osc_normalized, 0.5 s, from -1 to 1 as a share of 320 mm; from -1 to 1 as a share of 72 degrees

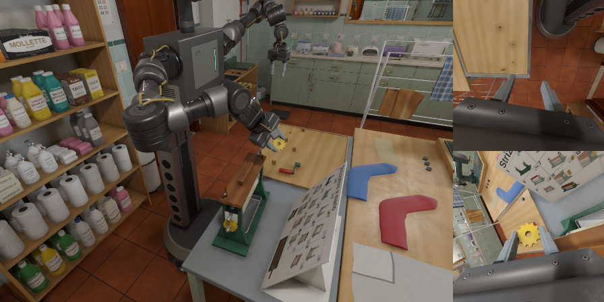R 533 -212 1163, 39 53 -75, -23 -73 -64, 42. L 349 388 1231, 0 0 -100, -98 20 0, 54. Base. Camera 701 -940 1614, -38 74 -55, 90 44 -3

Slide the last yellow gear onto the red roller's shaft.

[-0.077, -0.452, 0.015, 0.160, 0.249, -0.189, 0.36, 0.000, 0.000, 0.000, 0.000, 0.000, 0.000, 0.02, 0.000, 0.000, 0.000]
